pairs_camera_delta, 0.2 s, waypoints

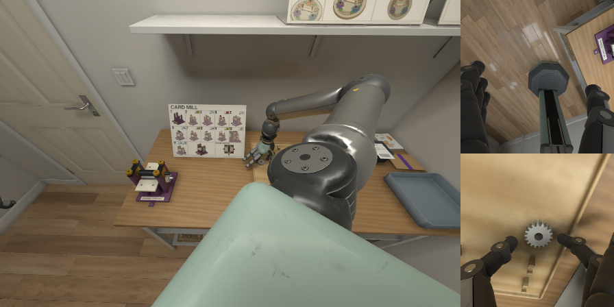R 179 35 864, -1 66 75, -96 21 -20, 52, tips 0 -36 145, 23 100 131, 0 34 146, -23 101 131. L -550 157 302, 0 67 74, 59 -60 54, 126, tips 0 76 145, 23 -74 147, 0 -74 147, -23 -74 147. Base. Head -54 48. Camera 703, 0 -67 -75

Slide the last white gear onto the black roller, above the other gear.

R: position x=+0 y=+8 z=+10 rotation rx=+0.1 ry=+0.0 rz=+0.1 grip=-1 thumb thumb_x=+0 thumb_y=+0 thumb_z=+0 index index_x=+0 index_y=+3 index_z=-3 middle middle_x=+0 middle_y=-1 middle_z=+0 ring ring_x=+0 ring_y=+3 ring_z=-3 | L: position x=-1 y=+0 z=+0 rotation rx=+0.1 ry=+0.0 rz=+0.0 | base forward=-1 left=+0 turn_left=+0.0
